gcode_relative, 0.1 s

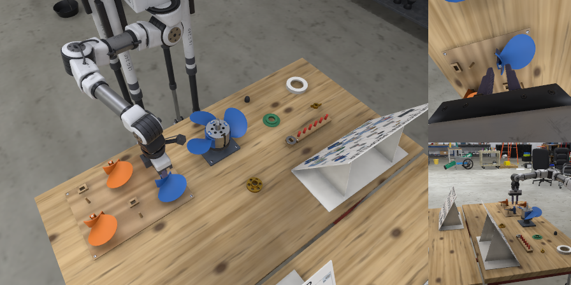R 679 -290 107, 0 1 -100, 100 -1 0, 26. Base. Camera 1177 -411 952, -48 32 -82, 57 82 -1

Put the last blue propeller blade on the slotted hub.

G4 P0
